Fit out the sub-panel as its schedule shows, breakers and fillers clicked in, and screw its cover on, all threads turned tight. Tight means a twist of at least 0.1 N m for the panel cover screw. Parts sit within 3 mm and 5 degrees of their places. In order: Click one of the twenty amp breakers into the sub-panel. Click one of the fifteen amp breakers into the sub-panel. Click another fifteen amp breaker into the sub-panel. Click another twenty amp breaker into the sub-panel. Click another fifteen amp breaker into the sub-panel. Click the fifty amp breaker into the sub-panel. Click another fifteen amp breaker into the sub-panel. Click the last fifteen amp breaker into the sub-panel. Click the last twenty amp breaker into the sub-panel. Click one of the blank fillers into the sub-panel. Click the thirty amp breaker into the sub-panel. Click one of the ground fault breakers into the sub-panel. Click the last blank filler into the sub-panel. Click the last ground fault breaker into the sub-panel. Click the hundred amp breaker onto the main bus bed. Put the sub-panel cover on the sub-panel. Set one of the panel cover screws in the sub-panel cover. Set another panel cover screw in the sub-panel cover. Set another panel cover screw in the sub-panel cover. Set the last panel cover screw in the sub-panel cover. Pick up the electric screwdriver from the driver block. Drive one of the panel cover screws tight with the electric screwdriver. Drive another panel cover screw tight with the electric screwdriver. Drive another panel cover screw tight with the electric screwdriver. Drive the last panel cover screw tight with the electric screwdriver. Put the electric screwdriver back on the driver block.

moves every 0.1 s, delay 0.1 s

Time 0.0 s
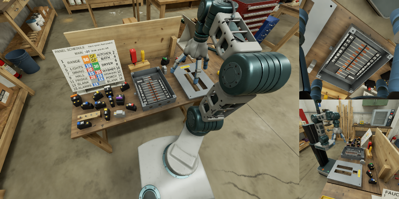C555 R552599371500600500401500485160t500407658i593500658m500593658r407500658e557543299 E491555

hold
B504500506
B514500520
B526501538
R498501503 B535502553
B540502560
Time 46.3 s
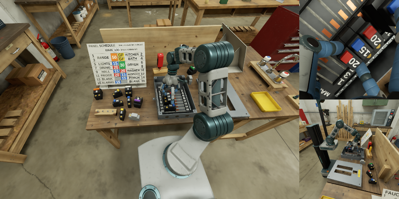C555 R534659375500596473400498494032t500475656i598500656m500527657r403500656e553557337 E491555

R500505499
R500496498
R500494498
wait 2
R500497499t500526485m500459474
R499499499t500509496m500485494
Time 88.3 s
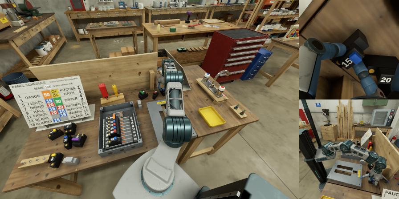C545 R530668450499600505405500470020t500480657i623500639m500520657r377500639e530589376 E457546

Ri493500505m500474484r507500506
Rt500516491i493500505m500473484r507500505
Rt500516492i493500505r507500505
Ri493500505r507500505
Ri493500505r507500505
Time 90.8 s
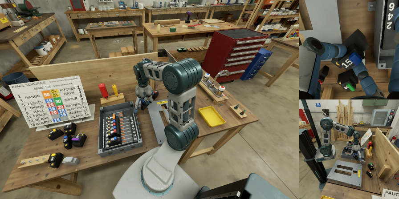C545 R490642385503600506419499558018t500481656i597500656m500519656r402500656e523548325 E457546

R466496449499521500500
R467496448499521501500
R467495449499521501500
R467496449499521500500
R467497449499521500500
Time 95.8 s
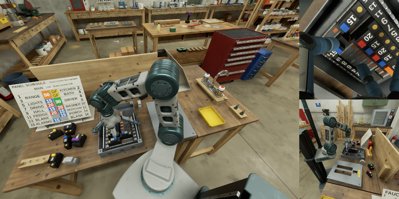C545 R445647335504600503474498596050t500465657i617500644m500534657r382500644e509548320 E457546

R437502494r495500496e443517505
R436503494500499499500
R437503494
R436502494500499500500i501500499
R436502494500499499500
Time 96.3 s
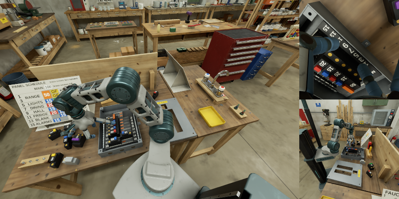C545 R412648333507600503472499596051t500465657i623500639m500535657r376500638e477556323 E457546

R437502495
R437503495501499500500
R438503495501499500500
R440505494
R446510495500499500500
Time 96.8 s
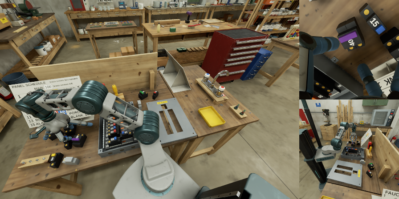C545 R379649330510600503471500596051t500465657i624500638m500535657r376500638e446568321 E457546

R464518497
R482522499501500500500
R495515501
R499506500
hold
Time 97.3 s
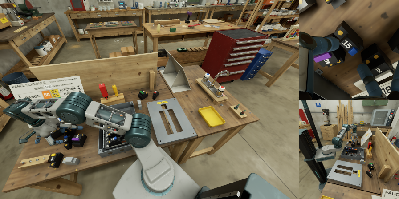C545 R366657329511599503471500596051t500465657i624500638m500535657r376500638e429579318 E457546

hold
hold
R501512500
R502523501500501500500e500512504
R502527501
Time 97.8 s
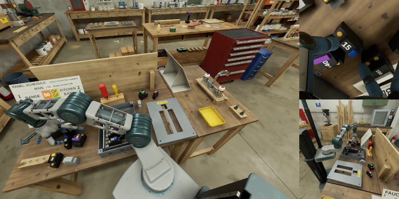C545 R366660329510599504471500596051t500465657i624500638m500535657r376500638e429579318 E457546

R501523501
R500514499
R500505500
hold
Rt500499500
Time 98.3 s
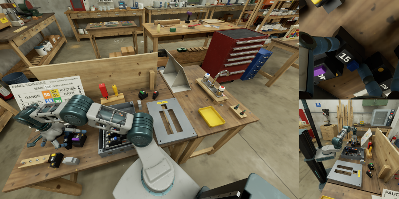C545 R366668329510599503472500596051t500465657i624500638m500535657r376500638e429584319 E457546

hold
Rt500512500m500489500
Rt500512500
Rt500505500m500496500
Rt500504498i499500501m500492497r501500501
Rt500511494i496500503m500481491r504500503
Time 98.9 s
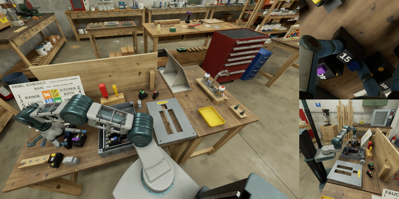C545 R366668329510599503471500596037t500473658i624500638m500529658r376500638e429584320 E457546

Rt500518490i493500506m500471484r507500506
Ri493500506m500473485r507500506
Rt500518492i493500505m500471485r507500505
Ri493500505r507500505
Ri493500505r507500505
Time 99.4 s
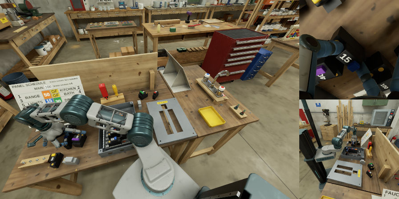C545 R366668329510599503472500596033t500474656i616500645m500527657r384500645e429584319 E457546

Ri493500505r507500505
Ri493500505r507500505
R500492500i493500504r507500504
R500478500i496500502r504500502
R500463500
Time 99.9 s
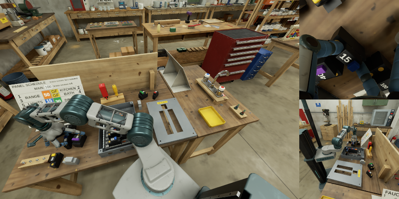C545 R366667329510599503472500596033t500474656i606500652m500527657r394500652e429583319 E457546

R500454500i497500501r503500501
R503451500499499500500i496500502r504500502
R507451501499498500500i495500502r504500502
R520459503499491501500i496500502r504500502
R538473505499482501500
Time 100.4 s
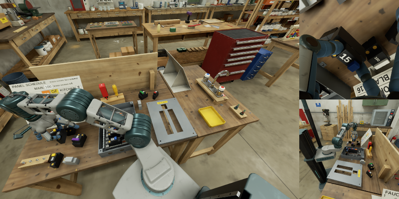C545 R368644329509600502470501595033t500474656i600500655m500527657r400500655e432573318 E457546

R554486508499475501500
R560494509500472500500
R560499508500470500500
R560500509499470500500
R562500510499471500500
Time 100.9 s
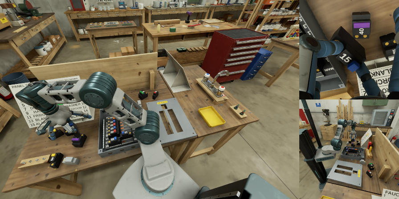C545 R393637333505600505432500574033t500474656i598500656m500527657r402500656e460558321 E457546

R562500509500471500500
R561500508500470500500
R561500509500470499500
R561500510501470499500
R560500509501470499500
